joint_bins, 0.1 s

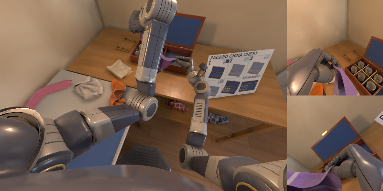R joints -16 17 22 87 52 -33 26, 638 -97 1032, 51 85 -15, 86 -51 4, 0, tips 15 42 125, 27 48 125, 7 50 125, -10 43 56, -22 42 51. L joints -38 64 19 79 -60 -93 68, 635 96 1188, 54 -11 -83, -40 -91 -14, 0, tips 16 -54 119, 26 -58 126, 4 -46 121, -10 -43 56, -22 -41 51. Torso joints 631. Base. Head 9 59. Camera 101 10 1477, 51 8 -86, 16 -99 0

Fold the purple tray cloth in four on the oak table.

130 131 129 132 117 118 133 0 128 128 128 128 128 128 128 128 128 128 128 128 128 128 128 129 124 127 133 132 132 119 0 128 128 128 128 128 128 128 128 128 128 128 128 128 128 128 128 128 128 128 128 128
